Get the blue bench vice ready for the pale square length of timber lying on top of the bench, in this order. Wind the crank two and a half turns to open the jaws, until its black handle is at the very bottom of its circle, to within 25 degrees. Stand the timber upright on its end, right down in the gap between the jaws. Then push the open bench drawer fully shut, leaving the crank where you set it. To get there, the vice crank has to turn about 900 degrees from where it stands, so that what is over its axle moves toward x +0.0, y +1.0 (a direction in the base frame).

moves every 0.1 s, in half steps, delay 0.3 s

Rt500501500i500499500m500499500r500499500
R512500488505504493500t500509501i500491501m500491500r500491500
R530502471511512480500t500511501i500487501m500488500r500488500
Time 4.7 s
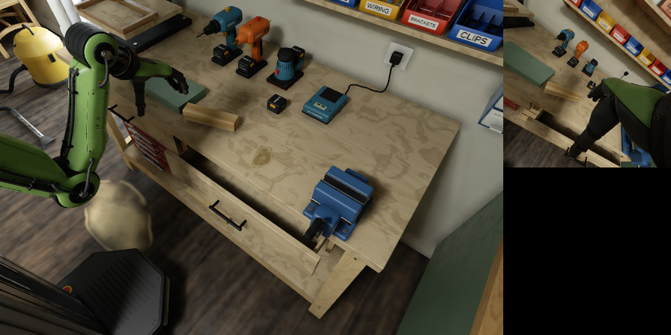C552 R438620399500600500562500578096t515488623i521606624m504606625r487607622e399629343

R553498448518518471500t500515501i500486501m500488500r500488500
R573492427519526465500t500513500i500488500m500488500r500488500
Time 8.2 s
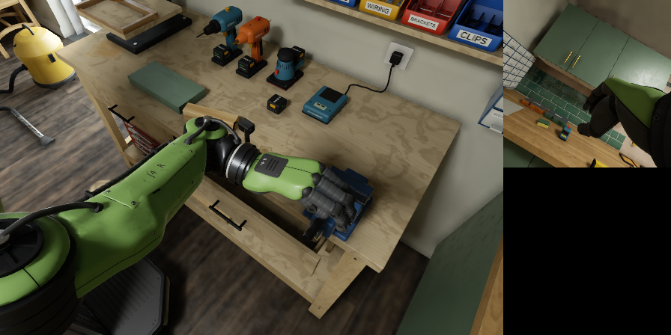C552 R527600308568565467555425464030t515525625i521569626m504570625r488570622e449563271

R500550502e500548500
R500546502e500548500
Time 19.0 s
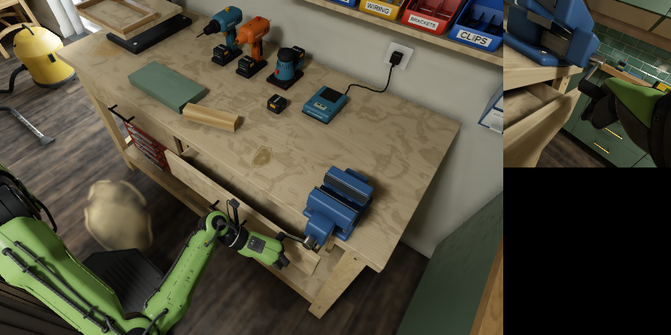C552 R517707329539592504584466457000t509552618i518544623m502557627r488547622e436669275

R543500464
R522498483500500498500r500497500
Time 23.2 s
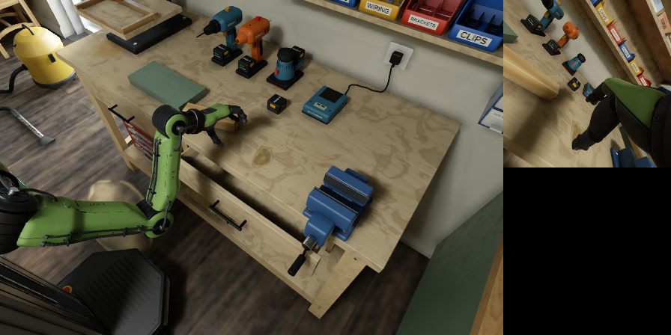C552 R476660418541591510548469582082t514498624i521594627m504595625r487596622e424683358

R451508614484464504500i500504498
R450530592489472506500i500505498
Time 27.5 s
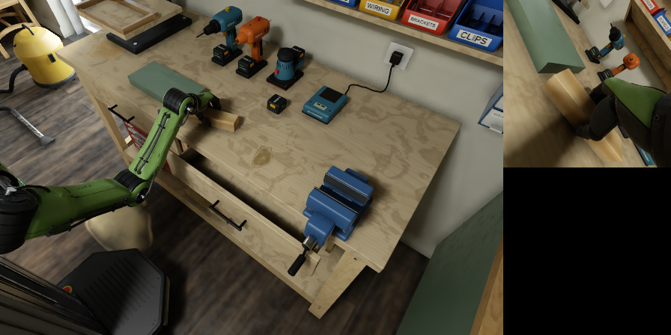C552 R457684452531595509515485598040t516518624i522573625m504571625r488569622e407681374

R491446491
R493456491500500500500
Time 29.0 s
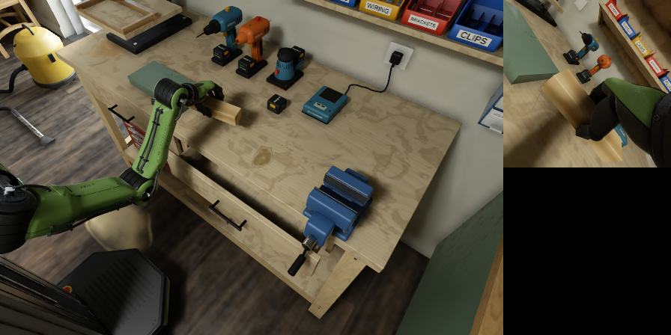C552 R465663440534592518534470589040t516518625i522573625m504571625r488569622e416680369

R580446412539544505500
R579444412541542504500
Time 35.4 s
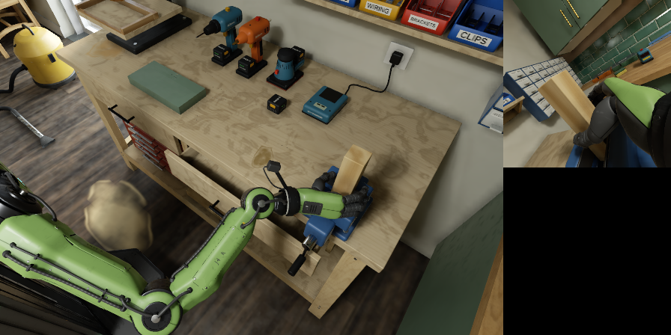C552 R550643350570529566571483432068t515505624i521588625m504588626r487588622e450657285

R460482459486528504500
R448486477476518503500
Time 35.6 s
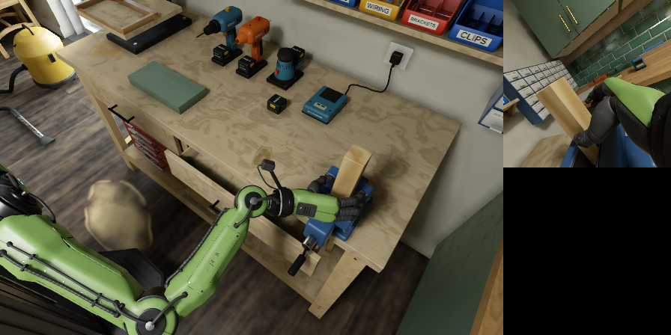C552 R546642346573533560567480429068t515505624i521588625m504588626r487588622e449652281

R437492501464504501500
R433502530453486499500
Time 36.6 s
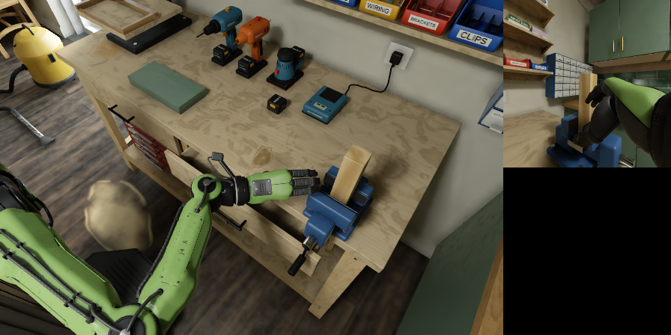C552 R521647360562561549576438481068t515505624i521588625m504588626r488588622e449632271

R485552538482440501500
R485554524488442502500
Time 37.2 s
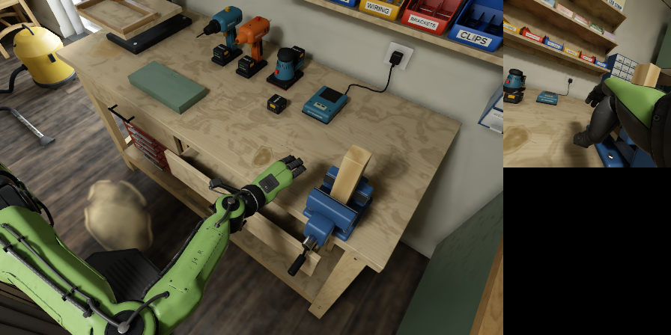C552 R514663373528573563567439542068t515505624i521588625m504588626r488588622e448630270

R461556455509454509500
R455560440512456510500
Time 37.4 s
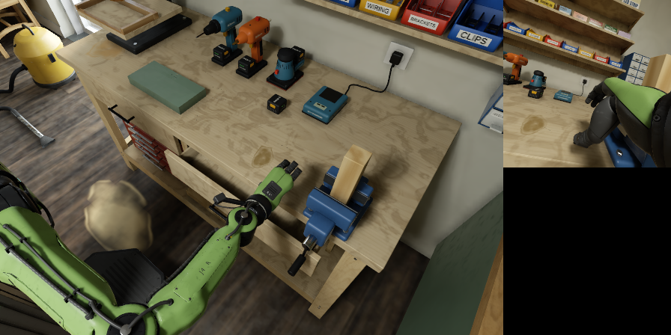C552 R512669371514573567559439553068t515505624i521588625m504588626r488588622e448633270

R451566426514460512500
R448572416514466514500
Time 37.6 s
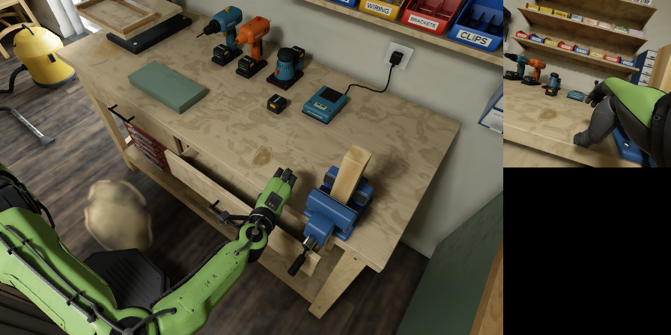C552 R507674367501571570552439561068t515505624i521588625m504588626r488588622e446637269

R445576413514474516500
R448586416513488518500
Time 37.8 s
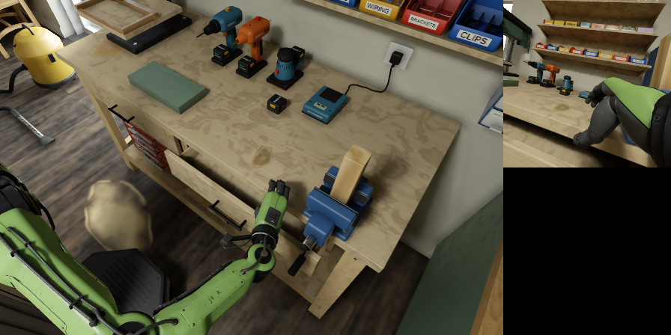C552 R502681359488567573545438565068t515505624i521588625m504588626r488588622e445642268

R455594428509502521500
R469600454504518526500
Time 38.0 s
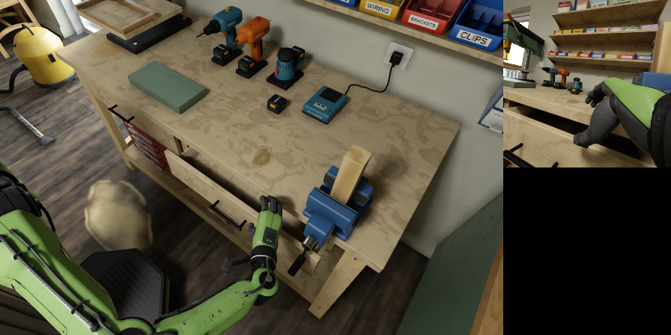C552 R496689350477562575542437565068t515505624i521588625m504588626r488588622e442648267

R485598478498530529500
R497580496495530525500
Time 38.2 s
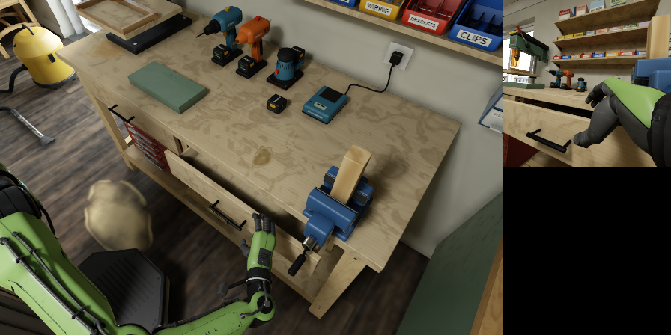C552 R492699343473558577546438563068t515505624i521588625m504588626r488588622e438654265

R503556504494524517500
R503530506495514509500
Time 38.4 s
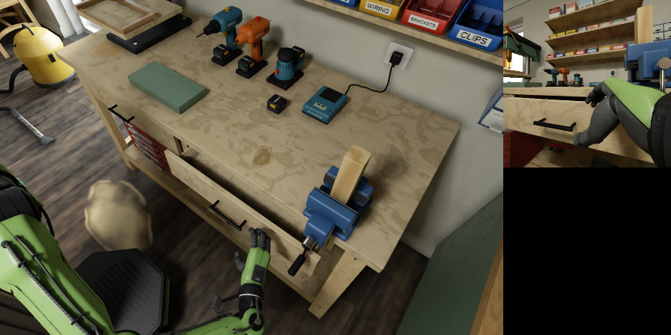C552 R490709340475555580559443558068t515505624i521588625m504588626r488588622e433661265

hold
hold
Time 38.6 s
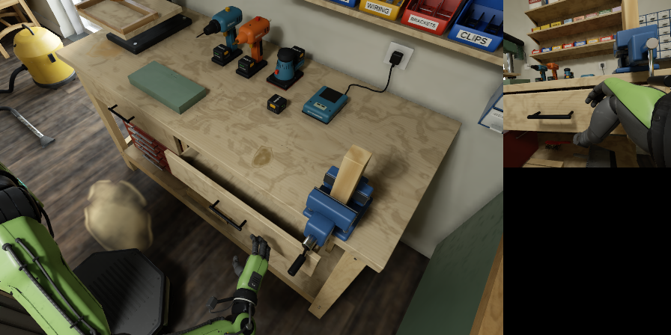C552 R490715340479555581568448553068t515505624i521588625m504588626r488588622e430665265

hold
hold
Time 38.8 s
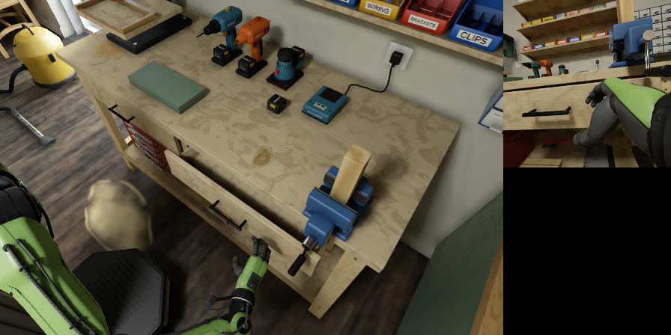C552 R490717341480555581570450552068t515505624i521588625m504588626r488588622e430665265

R510500515502506500500
R522500527506512497500
R527500537507516495500
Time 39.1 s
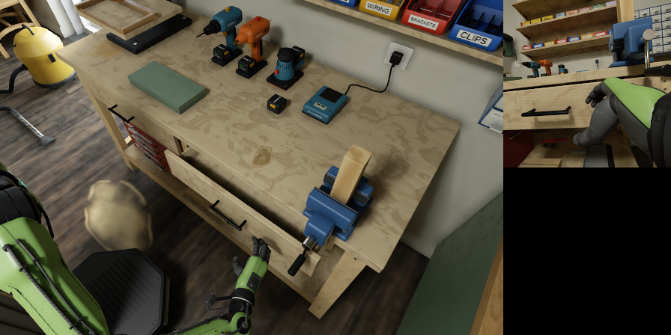C552 R490717340480555581570450552068t515505624i521588625m504588626r488588622e430665265

R528500539505516495500
R530500542503518494500
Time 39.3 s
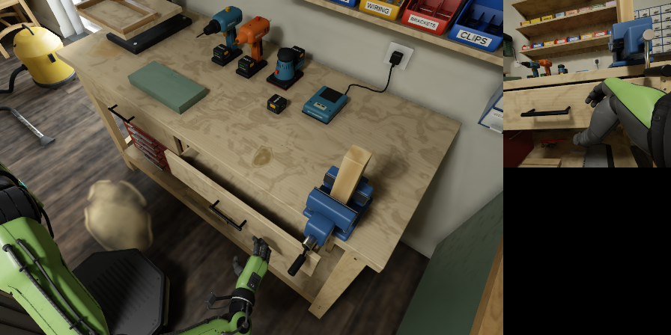C552 R492717342482555582571449549068t515505624i521588625m504588626r488588622e429667266

R535500546501520492500
R538500551499520492500m499505500r500503500
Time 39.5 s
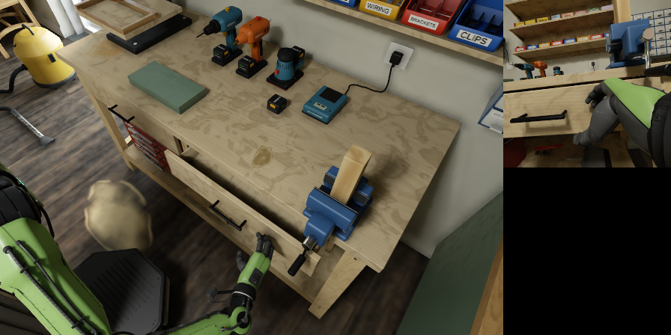C552 R495717346488553584572447544068t515505624i521588625m504588626r488588622e429671268

R538498551499520492500m499506500
R535498546499520494500i500501500m499507500r500503499
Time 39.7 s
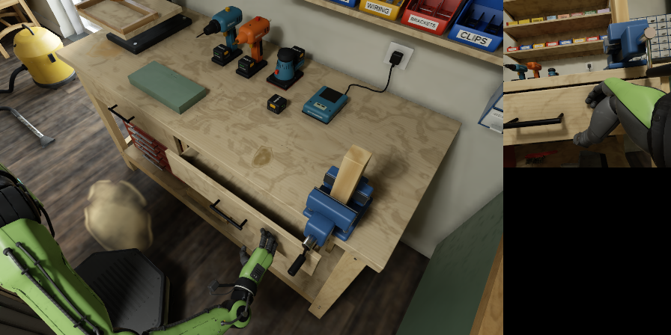C552 R498717350495552585574444538066t515505624i521588625m505584625r488586622e428674271

R530498540499518496500i500502500m499507500
R523498535500514498500
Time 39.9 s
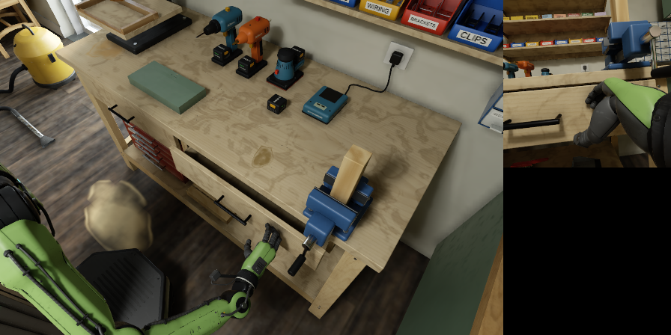C552 R502717355503552585575442533066t515505624i521587625m504584625r488587622e428677274

R518498526500510498500i500503500m499506500r500499500
R510500515
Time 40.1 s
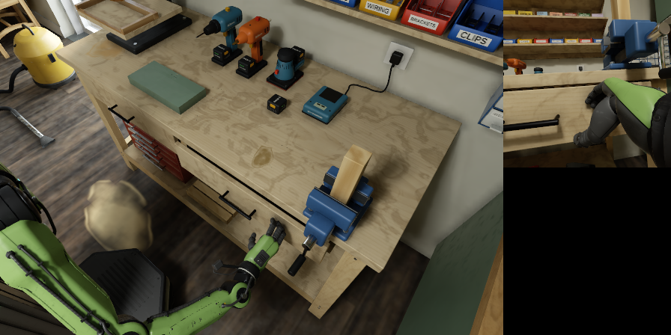C552 R506717360510552585576441528066t515505624i521586625m504586625r488589621e428680278

Rm501500500
hold
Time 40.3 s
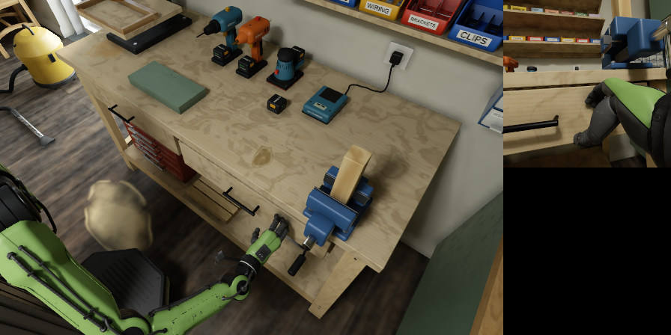C552 R508716363514552584577441524069t515505624i521588626m503590625r488590621e428682280

hold
R501500506500502500500m500502500
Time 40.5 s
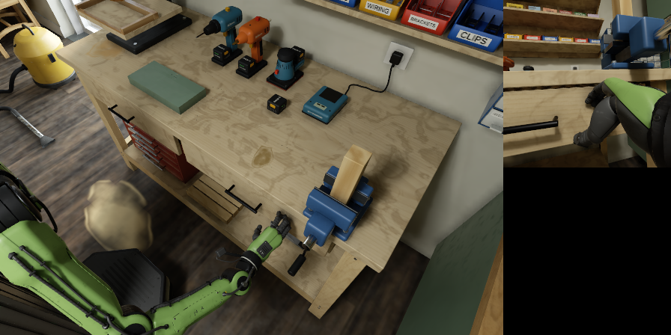C552 R509716364516552584577440523068t515505624i521587626m504589625r488589621e428682281

R503500508
Ri499505500
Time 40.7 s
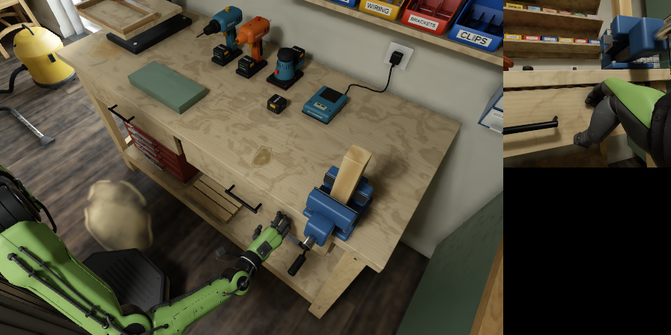C552 R509716364516552584577440522067t515505624i522586626m504588625r488589621e428682281

Rm499505501
Ri498508499
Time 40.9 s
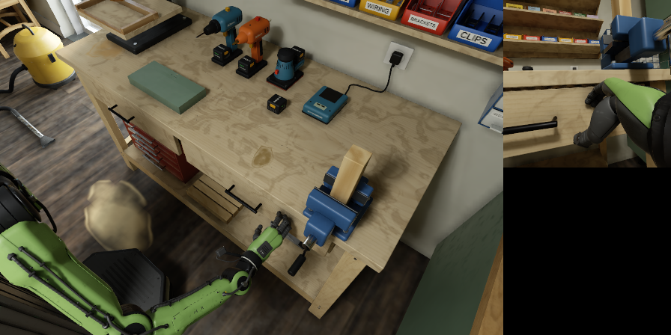C552 R510716364517551584576439522066t515505624i522585625m504587625r488589621e428683282

Ri498510499m499507501
R494502501496498503500i498511499
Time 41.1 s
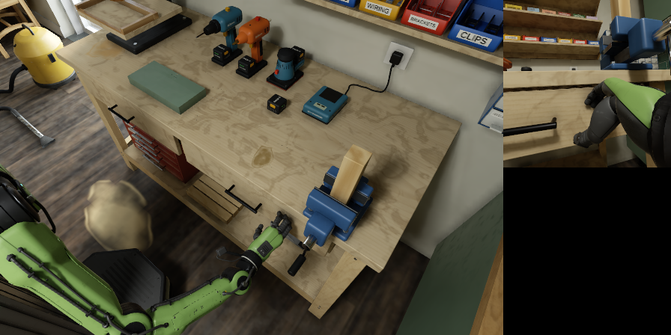C552 R510716364517551584576439521064t515505624i522583625m504585624r488589621e428683283

R479500481494490503500i499512499m499509502
R462494457490478503500i499512499m499509502
R449478439490466503500i500505500m500503501
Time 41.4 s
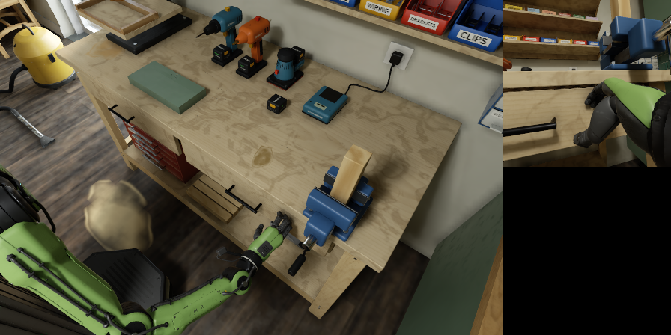C552 R510716364518551584576438521064t515505624i521583625m504585624r488588621e428683283

R444462433494458503500i501496501m500497499
R447448441500452502500i501494501m501495499
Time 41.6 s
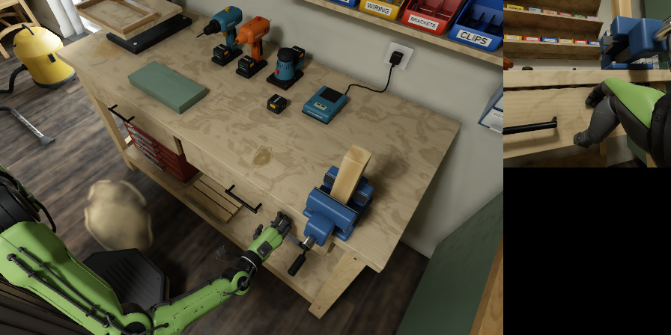C552 R508716363514552584575439526072t515505624i520592624m504592626r488589621e428679277

R455440452506452503500
R464438463508458503500i500497500m500498500
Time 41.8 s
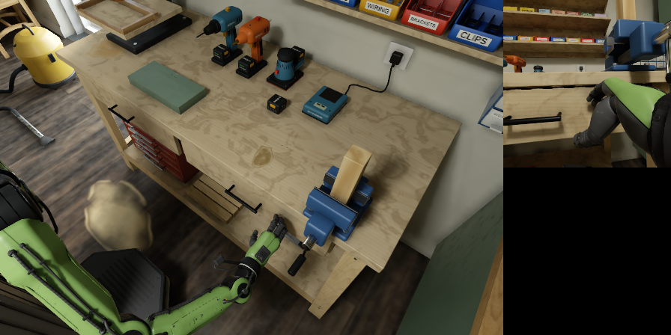C552 R502714356502555583572441537074t515505624i520595624m504593626r488589621e430671271

R472446472508466501500
R482466484506480501500
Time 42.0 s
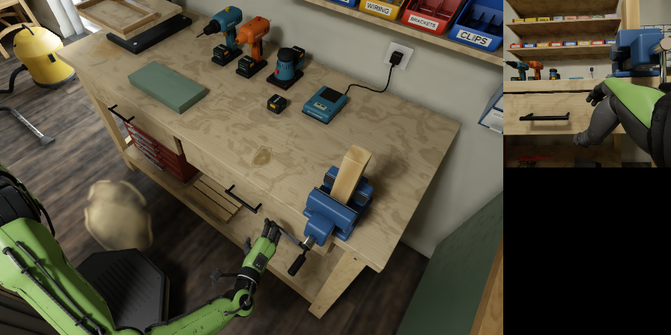C552 R497708350488555583565441548070t515505624i521590625m504590625r488589621e433664267

hold
hold
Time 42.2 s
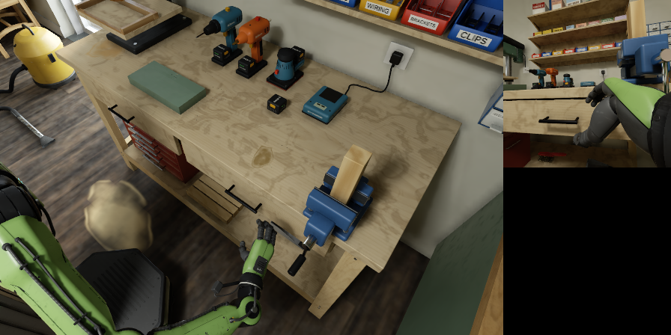C552 R493702347476552582558440555069t515505624i521589625m504589625r488589621e435660266

R500498500
hold
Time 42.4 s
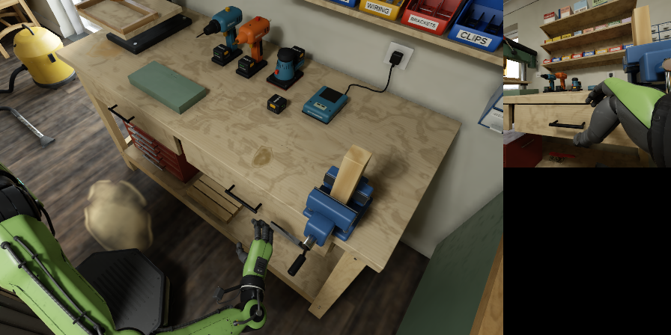C552 R491699345472551581555439557069t515505624i521588625m504589625r488589621e436659266

hold
hold
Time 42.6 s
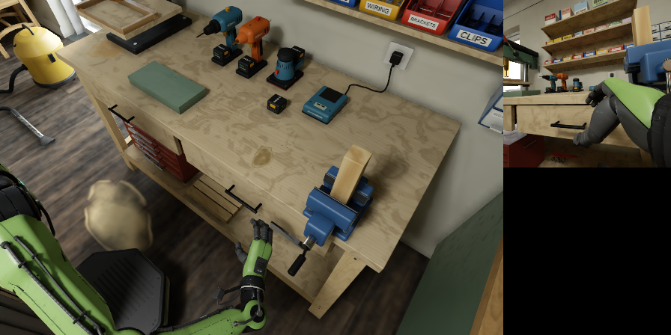C552 R491699345471550581555439557069t515505624i521588625m504589625r488589621e436659266

hold
hold
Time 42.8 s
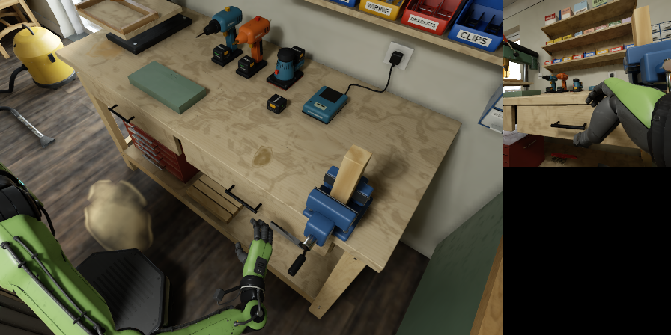C552 R491699345471550581555439557069t515505624i521588625m504589625r488589621e436659266

hold
hold
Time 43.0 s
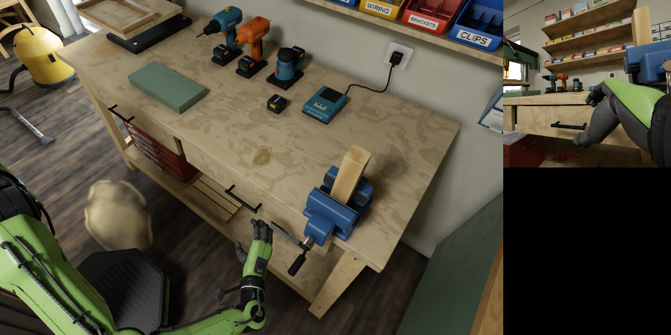C552 R491699345471550581555439557069t515505624i521588625m504589625r488589621e436659266

hold
hold
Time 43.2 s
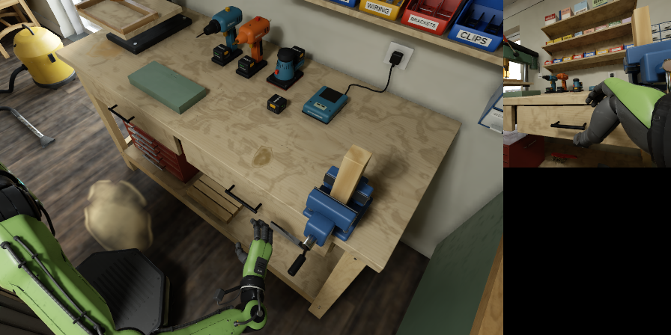C552 R491699345471550581555439557069t515505624i521588625m504589625r488589621e436659266

done
